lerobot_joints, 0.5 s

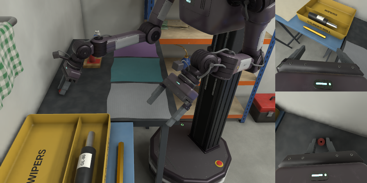R joints 24 -1 -9 70 5 -61 5, 681 -173 818, 55 -1 -84, -2 -100 0, 33. L joints -24 -8 18 136 -34 -63 17, 442 262 934, 71 0 -71, 0 -100 0, 110. Torso joints 757. Base. Camera 773 734 1422, -38 -72 -58, -89 46 1
{"right_j1.pos": 23.5, "right_j2.pos": -0.7, "right_j3.pos": -9.1, "right_j4.pos": 70.5, "right_j5.pos": 5.5, "right_j6.pos": -60.9, "right_j7.pos": 5.2, "right_grip.pos": 30, "left_j1.pos": -24.2, "left_j2.pos": -7.7, "left_j3.pos": 18.3, "left_j4.pos": 136.3, "left_j5.pos": -34.0, "left_j6.pos": -63.4, "left_j7.pos": 17.3, "left_grip.pos": 100, "t1.pos": 756.6, "forward.pos": 0.0, "left.pos": 0.0, "turn_left.pos": 0.0}

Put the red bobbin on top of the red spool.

{"right_j1.pos": 23.6, "right_j2.pos": -0.6, "right_j3.pos": -9.2, "right_j4.pos": 70.5, "right_j5.pos": 5.5, "right_j6.pos": -61.1, "right_j7.pos": 5.2, "right_grip.pos": 22, "left_j1.pos": -24.2, "left_j2.pos": -7.8, "left_j3.pos": 18.3, "left_j4.pos": 136.3, "left_j5.pos": -34.0, "left_j6.pos": -63.4, "left_j7.pos": 17.4, "left_grip.pos": 100, "t1.pos": 756.6, "forward.pos": 0.0, "left.pos": 0.0, "turn_left.pos": 0.0}
